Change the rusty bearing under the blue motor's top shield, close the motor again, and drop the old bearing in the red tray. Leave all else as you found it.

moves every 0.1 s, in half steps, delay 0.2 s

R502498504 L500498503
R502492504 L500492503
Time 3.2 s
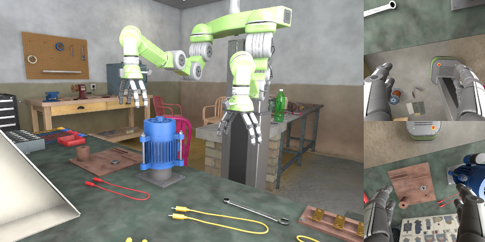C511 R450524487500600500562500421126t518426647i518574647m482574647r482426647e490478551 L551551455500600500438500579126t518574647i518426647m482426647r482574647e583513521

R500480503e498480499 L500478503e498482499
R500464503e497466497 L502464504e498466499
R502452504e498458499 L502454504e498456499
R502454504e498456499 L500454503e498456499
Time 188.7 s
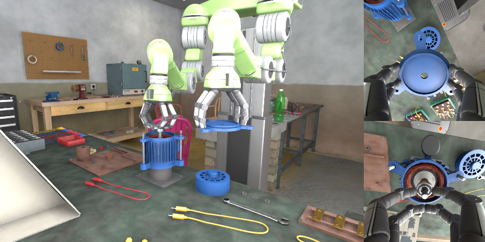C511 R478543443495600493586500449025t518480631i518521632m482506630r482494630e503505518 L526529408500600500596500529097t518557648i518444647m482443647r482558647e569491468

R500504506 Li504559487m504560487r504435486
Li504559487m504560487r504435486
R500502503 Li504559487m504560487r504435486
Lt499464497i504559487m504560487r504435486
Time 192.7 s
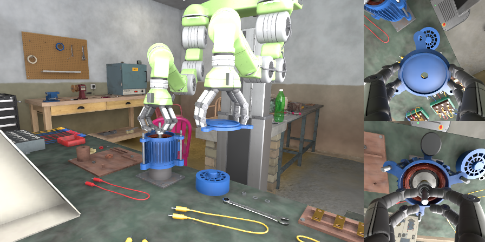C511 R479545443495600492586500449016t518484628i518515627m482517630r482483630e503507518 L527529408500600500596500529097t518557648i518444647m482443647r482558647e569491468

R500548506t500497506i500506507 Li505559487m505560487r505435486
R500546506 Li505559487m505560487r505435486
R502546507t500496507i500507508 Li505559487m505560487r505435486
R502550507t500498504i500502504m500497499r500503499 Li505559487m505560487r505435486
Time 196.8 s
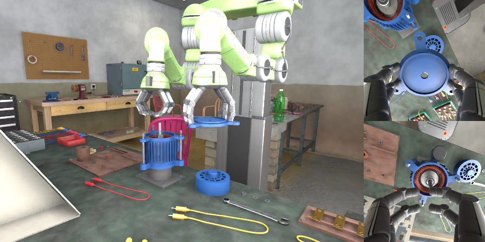C511 R475532449496600491594500467016t518485631i518516630m482516631r482485631e501499521 L517528416500600500596500529097t518557648i518444647m482443647r482558647e566489471

R438502592502444501500 L424496566i505559487m505560487r505435486
R438502589502442501500 L425496565i505559487m505560487r505435486
R439502588502442501500 L428496565i505559487m505560487r505435486
R440502591502444501500e488490535 L428498565i505559487m505560487r505435486
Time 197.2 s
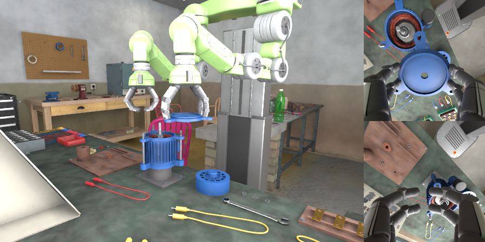C511 R461531468501600491600500509016t518485631i518516630m482516631r482485631e499497535 L500527431501600500596499529097t518557648i518444647m482443647r482558647e559488475

R440504591502444501500e485498529 L437510557i505559487m505560487r505435486
R440506591502440501500e483498525 L452522546i505559487m505560487r505435486
R441508589502440501500e483494522 L475528526i505559487m505560487r505435486
R442510588502440501500e480492520 L493526508i505559487m505560487r505435486
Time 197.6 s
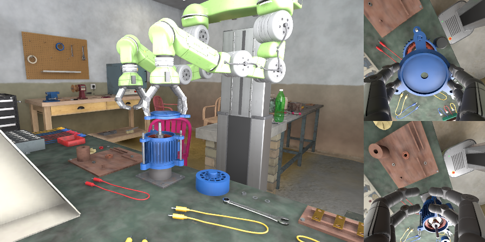C511 R448532488504600492587500550016t518485631i518516630m482516631r482485631e497495544 L484529444501600500596499529097t518557648i518444647m482443647r482558647e550486478

R444514586502436501500e477494517 L504526501i505559487m505560487r505435486
R444516586502434501500e474498515 L506524500i505559487m505560487r505435486
R444520586502434501500e473496513 L506518500i505559487m505560487r505435486
R442526585502432501500e470498513 L503508500i505559487m505560487r505435486
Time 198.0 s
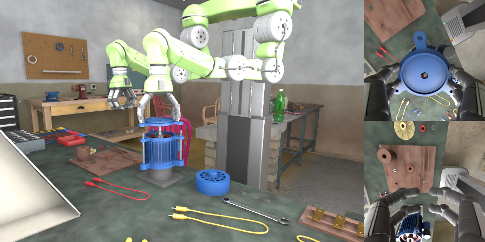C511 R434535507508600495556500583016t518485631i518516630m482516631r482485631e493494549 L480535447501600500596499529097t518557648i518444647m482443647r482558647e549490479

R443534583500426503500e468508512 Li505559487m505560487r505435486e498500499
R446542580500422503500 L502498501i505559487m505560487r505435486
R451552574502418501500 Li505559487m505560487r505435486
R455560570502416501500 Li505559487m505560487r505435486
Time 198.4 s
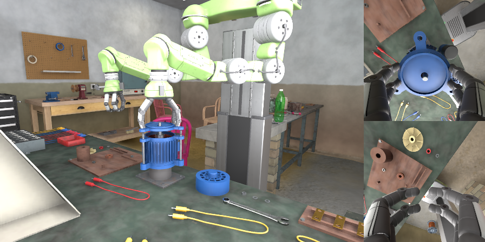C511 R421541526509600499507500600016t518485631i518516630m482516631r482485631e487494552 L480539447500600500596500529097t518557648i518444647m482443647r482558647e549492479

R462574559500414503500 Li505559487m505560487r505434486
R471584546500416503500 Li505559487m505560487r505434486
R482584530500430503500 Li505559487m505560487r505434486
R491578516500444503500e494506500 Li505560487m505561487r505434485e497500497
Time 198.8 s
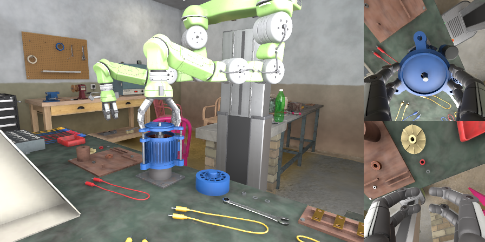C511 R411554541509600504447501585016t518485631i518516630m482516631r482485631e481496555 L480539447500600500596500529097t518557648i518444647m482443647r482558647e549492479

R496574507500454503500 Lt498463496i505561486m505562486r505433484
R500572500499464504500 Li505561486m505562486r505433484
R503564497497474503500 Li505561486m505562486r505433484
R504538495499486502500e488478495 Li505561486m505562486r505433484e497500497
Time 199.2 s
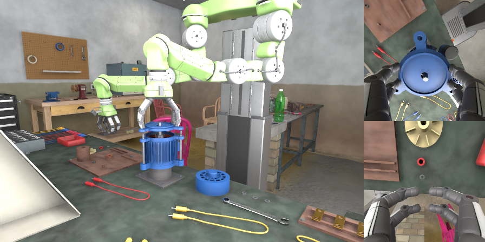C511 R407572546506600508416501554016t518485631i518516630m482516631r482485631e479498556 L480539447500600500596500529097t518557648i518444647m482443647r482558648e549493479

R504518498 Li505560486m505561486r505434484
R503506500500500503500 Lt499464497i505560487m505561487r505434485
Li505559487m505561487r505434485
Li505559487m505560487r505435485
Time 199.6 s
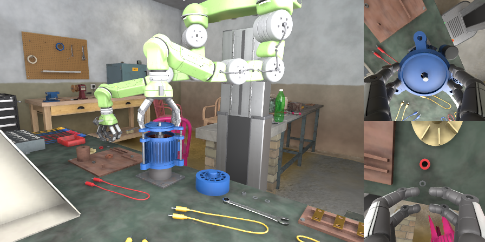C511 R407582546504600508410501543016t518485631i518516630m482516631r482485631e477495555 L480539447500600500596500529097t518557648i518444647m482443647r482558648e549493479

Li505559487m505560487r505435485
Li505559487m505560487r505435485
R503498500 Li505559487m505560487r505435485
Li505559487m505560487r505435485
Li505559487m505560487r505435485
Li505559487m505560487r505435485
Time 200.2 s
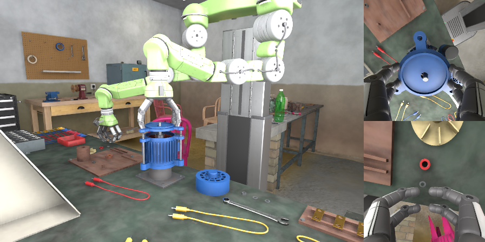C511 R407582546504600508410500543016t518485631i518516630m482516631r482485631e477495555 L480539447500600500596500529097t518557648i518444647m482443647r482558648e549493479

Li505559487m505560487r505435485
Li505559487m505560487r505435485
Li505559487m505560487r505435485
R504498498 L506494500i505559487m505560487r505435485
R505498497 L507494498i505559487m505560487r505435485
Li505559487m505560487r505435485
Li505559487m505560487r505435485
Li505559487m505560487r505435485
Li505559487m505560487r505435485
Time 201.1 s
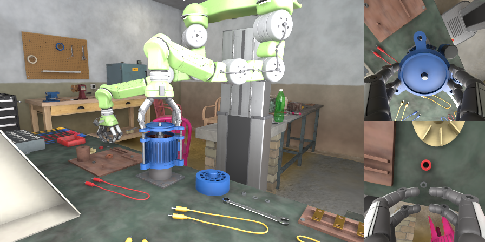C511 R408582545504600508410500543016t518485631i518516630m482516631r482485631e478495555 L481539447500600500596500529097t518557648i518444647m482443647r482558648e549493479

L504500501i505559487m505560487r505435485
R503500500 L504502501i505559487m505560487r505435485
R503506497e497512497 L504504501i505559487m505560487r505435485
R503514497e497520497 L503502500i505559487m505560487r505435485e497502497
R504518498e496520499 L503504500i505559487m505560487r505435485e501496498
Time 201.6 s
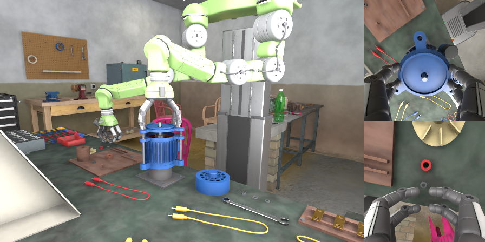C511 R407583545504600508410500543016t518485631i518516630m482516631r482485631e477496555 L481540447500600500596500529097t518557648i518444647m482443647r482558648e549493479

R503516500e497506497 L504506501i505559487m505560487r505435485e500502500
R503514500e496498499 L504508501i505559487m505560487r505435485e500506500
R503506500 L503506500i505559487m505560487r505435485
L503502500i505559487m505560487r505435485
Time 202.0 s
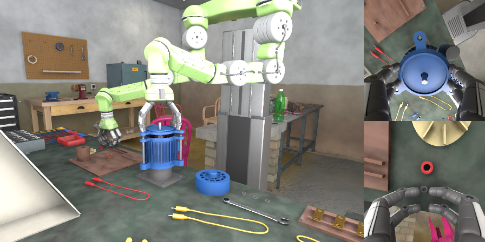C511 R408587545504600508410500543016t518485631i518516630m482516631r482485631e477499555 L481542447500600500596500529097t518557648i518444647m482443647r482558648e550494479

Li505559487m505560487r505435485
R503498503 L504498501i505559487m505560487r505435485
L503500500i505559487m505560487r505435485
R503498500 L503502500i505559487m505560487r505435485
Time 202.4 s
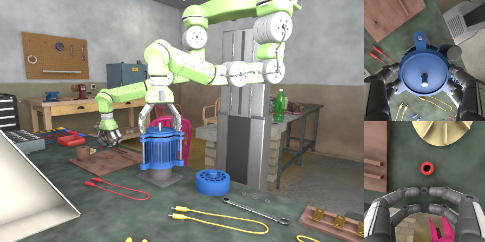C511 R407588545504600508410500543016t518485631i518516630m482516631r482485631e477498555 L481543447500600500596500529097t518557648i518444647m482443647r482558648e550495479

Li505559487m505560487r505435486
L503506500i505559487m505560487r505435486
L503508500i505559487m505560487r505435486
L503508500i505558488m505559488r505435486
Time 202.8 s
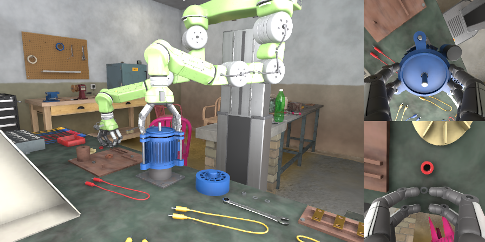C511 R408588545504600508410500543016t518485631i518516630m482516631r482485631e477499555 L481543447500600500596500529097t518557648i518444647m482443647r482558648e550495479

L503510500t498465497i505558488m505559488r505435486
Li505558488m505559488r505435486
Li505558488m505559488r505435486
Li505558488m505559488r505435486
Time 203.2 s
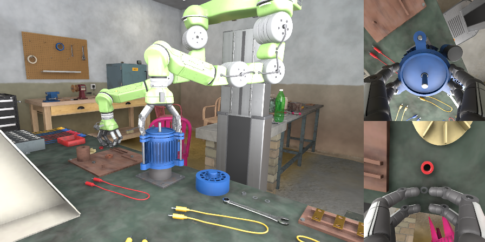C511 R408588545504600508410500543016t518485631i518516630m482516631r482485631e476499555 L481544447500600500596500529098t518557648i518444647m482443647r482558648e549496479

Li505558488m505559488r505435486
Li505558488m505559488r505435486
Li505558488m505559488r505435486
L504506501i505558488m505559488r505435486
L504510501i505558488m505559488r505435486
L503514500i505558488m505559488r505435486
L503518500i505558488m505559488r505435486
L504520501i505558488m505559488r505435486
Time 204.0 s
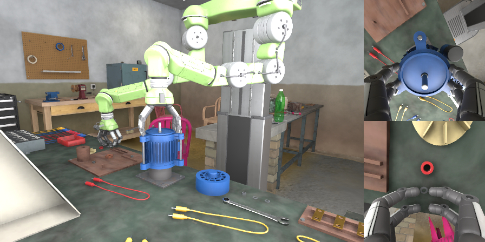C511 R408588545504600508410500543016t518485631i518516630m482516631r482485631e477499555 L481545447500600500596500529098t518557648i518444647m482443647r482558648e550496479

L504522501i505558488m505559488r505435486
L503524500t500462498i500559488r500440488
hold
L506524500
